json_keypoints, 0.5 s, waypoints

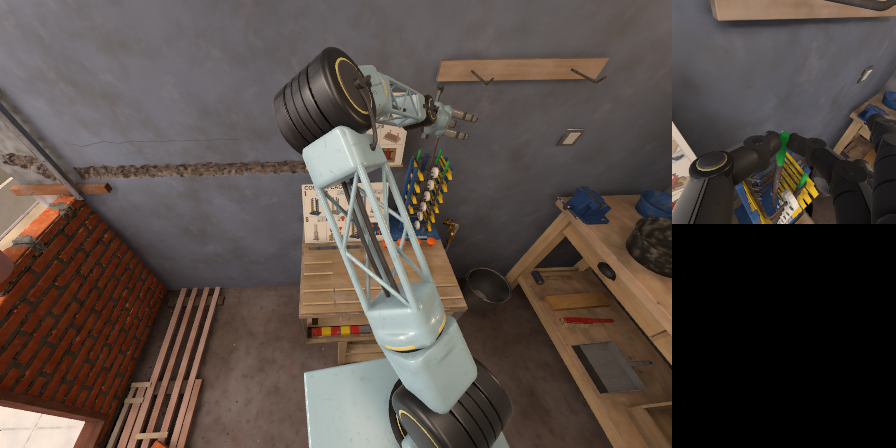R 874 -342 615, 60 -67 -44, -73 -69 6, 3, tips 0 -14 175, 30 100 175, 0 12 177, -30 95 176. Base. Camera 19 190 1078, 67 -11 -74, -16 -99 0
{"arm": {"points": [802.6, -261.6, 667.2, 882.6, -334.5, 614.1, 866.3, -349.9, 615.5], "thumb": [0.0, -14.2, 175.2], "index": [30.3, 99.6, 174.8], "middle": [0.0, 11.7, 177.4], "ring": [-30.3, 95.2, 175.7]}, "base": [0.0, 0.0, 0.000]}

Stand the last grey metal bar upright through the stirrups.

{"arm": {"points": [804.6, -258.0, 574.8, 881.2, -330.0, 516.1, 866.7, -343.7, 517.4], "thumb": [0.0, 16.9, 158.2], "index": [30.3, 99.3, 174.9], "middle": [0.0, -34.3, 145.4], "ring": [-30.3, 95.4, 175.7]}}
